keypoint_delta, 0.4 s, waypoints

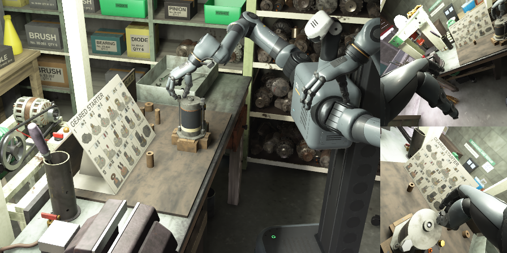R -45 823 1696, -4 100 0, -99 -4 -17, 19, tips 17 29 123, 25 64 125, 6 65 124, -13 41 66. L 370 598 1197, 0 100 -1, 100 0 8, 96, tips 17 13 122, 29 -106 123, 6 -107 125, -18 -107 121. Base. Camera 1848, 0 49 87, 100 1 0

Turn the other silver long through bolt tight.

R498500507488500517519500467t500500500i500499500m500500500r500500500 L500500500 B500500500
